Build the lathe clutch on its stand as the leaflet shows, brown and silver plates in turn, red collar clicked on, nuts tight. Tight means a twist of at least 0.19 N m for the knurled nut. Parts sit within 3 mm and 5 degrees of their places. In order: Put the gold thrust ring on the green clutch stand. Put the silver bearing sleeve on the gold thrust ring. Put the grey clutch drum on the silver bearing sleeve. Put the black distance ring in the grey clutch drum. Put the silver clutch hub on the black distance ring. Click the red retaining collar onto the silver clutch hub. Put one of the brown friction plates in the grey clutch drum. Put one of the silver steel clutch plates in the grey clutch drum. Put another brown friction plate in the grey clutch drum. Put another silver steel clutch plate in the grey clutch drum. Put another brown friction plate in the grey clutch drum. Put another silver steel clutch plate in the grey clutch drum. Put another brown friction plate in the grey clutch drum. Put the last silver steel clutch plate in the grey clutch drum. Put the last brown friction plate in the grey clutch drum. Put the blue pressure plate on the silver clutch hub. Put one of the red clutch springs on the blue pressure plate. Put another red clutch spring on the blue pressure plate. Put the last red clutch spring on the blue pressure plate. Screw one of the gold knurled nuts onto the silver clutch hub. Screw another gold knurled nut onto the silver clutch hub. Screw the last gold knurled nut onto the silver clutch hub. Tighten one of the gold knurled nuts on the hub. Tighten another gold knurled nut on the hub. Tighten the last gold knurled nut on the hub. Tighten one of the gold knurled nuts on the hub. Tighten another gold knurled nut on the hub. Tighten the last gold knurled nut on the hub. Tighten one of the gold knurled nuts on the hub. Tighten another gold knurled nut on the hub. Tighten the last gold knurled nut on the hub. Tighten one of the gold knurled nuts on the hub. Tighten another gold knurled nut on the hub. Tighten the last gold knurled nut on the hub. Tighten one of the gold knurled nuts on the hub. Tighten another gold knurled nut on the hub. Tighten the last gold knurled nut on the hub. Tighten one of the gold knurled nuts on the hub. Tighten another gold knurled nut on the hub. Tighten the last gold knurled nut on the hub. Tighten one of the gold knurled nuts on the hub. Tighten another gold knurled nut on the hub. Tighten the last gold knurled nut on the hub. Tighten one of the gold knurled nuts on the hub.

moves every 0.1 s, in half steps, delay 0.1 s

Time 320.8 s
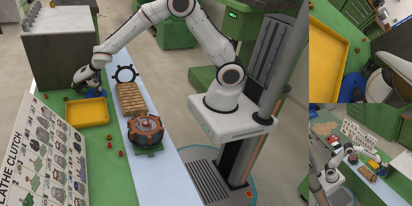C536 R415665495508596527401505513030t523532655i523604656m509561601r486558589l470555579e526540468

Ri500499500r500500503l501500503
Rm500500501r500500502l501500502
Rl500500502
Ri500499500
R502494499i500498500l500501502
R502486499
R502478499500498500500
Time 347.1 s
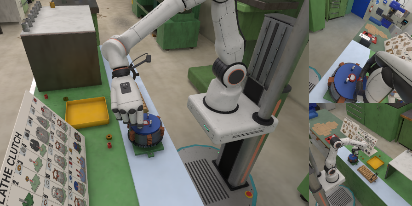C536 R488639406513599506522503402002t526549655i526581656m509564589r486561579l469559572e553523453

Rt500499500i500501500
R503500501t500498500i500502500
Rt500498500i500502499
Rt500497500i500503500
Rt500495500i499507500m500498506r500498505l501498504
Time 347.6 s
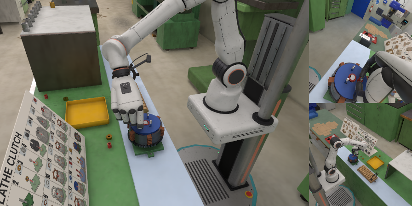C536 R488639406513599506522503402006t525547655i526584656m509564589r486561579l469559572e553523453

Rm500499508l500498504
Rt499498500m500500508r500498510l501497508
R501498502m499500508r500498507l500499505
Rm499499507r500500505l500500504
Rm500499505r500500503l500500502
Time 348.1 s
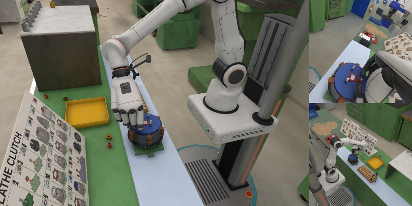C536 R488639406513599506522503402013t524543655i525591657m509563601r486557590l469556580e553523453

Rm500500503r500500503l501500502
Rm500500502l501500502
Rr500499502l501500502
hold
Rl500499501
R503494501
R503488501
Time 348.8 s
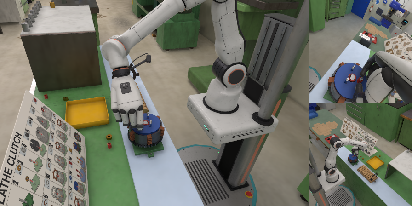C536 R488639406513599506522503402012t524543655i525591657m509562605r486557594l470556584e553523453

R498476501498502501500
R494460500499506503500
R480458498501514502500t500499500i500501500
R461472497501524504500
R441496495502538506500
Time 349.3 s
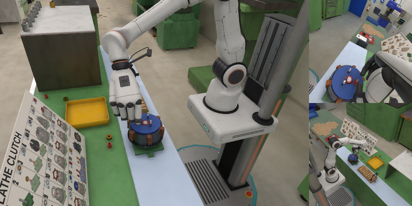C536 R486631406512599505516503401012t524543655i525591657m509562605r486557594l469555584e557521454

R427522491503550509500
R424540488502556512500
R430550486500558513500
R440556485499556515500
R456560483499550515500
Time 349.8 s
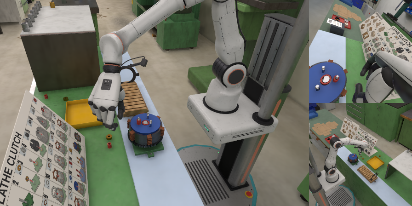C536 R466638403509600503470505405014t524542655i525592657m509562605r486557594l469555584e553523453

R472560486498542513500
R487556492498532513500
R495544498499518511500
R500532500500508506500
R502520499
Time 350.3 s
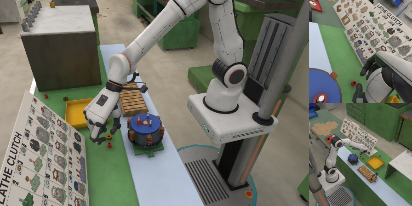C536 R458653399501600500439501421014t524542655i525592657m509562605r486557594l469555584e550524450

hold
hold
hold
hold
R501506502
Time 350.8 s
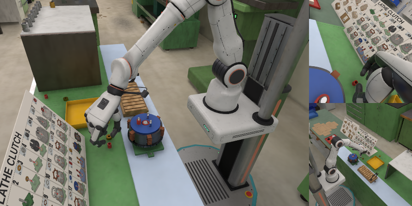C536 R458656399500600500438500421014t524542655i525592657m509562605r486557594l469555584e549525450

R501514502
R503526501
R503534501
R503532501
R501524502
